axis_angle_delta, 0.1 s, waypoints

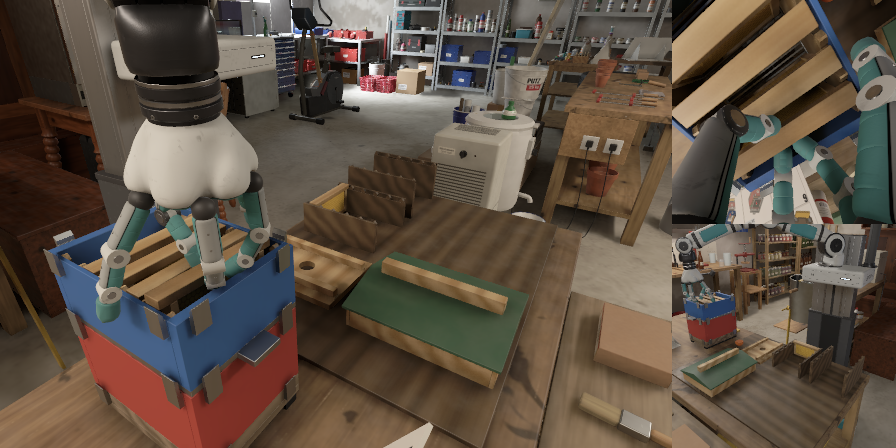R 561 -489 247, -5 7 -100, 99 -9 -6, 18, tips 0 -19 145, 89 -29 145, 10 13 146, -10 12 145, -89 -29 145. Base. Camera 815 -729 467, -40 79 -47, 89 45 1

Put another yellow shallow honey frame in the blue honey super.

position: 0.0 0.1 -0.2; rotation: 0.60 -0.71 -0.37 0.5; gripper: 0.4; thumb: 0.0 0.3 -0.1; index: 0.0 0.0 0.0; middle: 0.0 -0.2 -0.1; ring: 0.0 -0.1 -0.1; little: 0.0 0.0 0.0
base: 0.1 -0.1 0.0
